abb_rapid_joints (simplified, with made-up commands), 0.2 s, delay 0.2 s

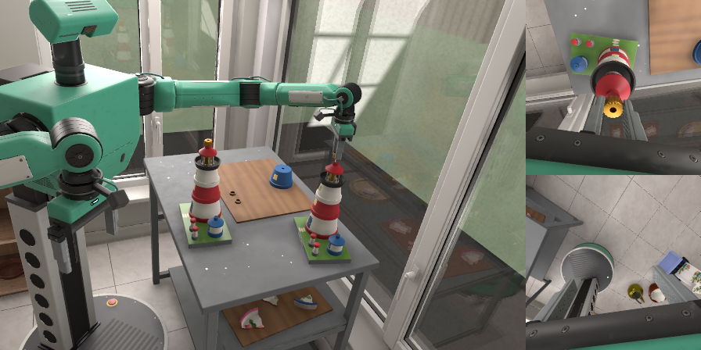R joints 142 73 -120 125 -67 98 -130, 413 -358 427, 0 0 -100, 0 -100 0, 110. L joints 87 47 -70 63 -102 103 -140, 719 467 348, 3 2 -100, -45 89 0, 26. Torso joints 714. Base. Camera 874 -804 945, -27 83 -50, 93 36 11
T_ROB_R: MoveAbsJ [141.9,72.8,-119.8,125.2,-66.8,98.5,-129.8], v10, fine, tool0;
T_ROB_R: g_MoveTo 110.0;
T_ROB_L: MoveAbsJ [87.1,47.3,-69.8,63.0,-101.7,103.3,-139.6], v10, fine, tool0;
T_ROB_L: g_MoveTo 25.5;
Set_torso [713.6];
Set_base [0.0,0.0,0.0];

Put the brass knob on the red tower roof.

T_ROB_L: MoveAbsJ [86.7,47.3,-69.9,63.0,-101.8,102.9,-139.7], v10, fine, tool0;
T_ROB_L: g_MoveTo 19.8;
Set_base [-0.1,0.0,0.0];
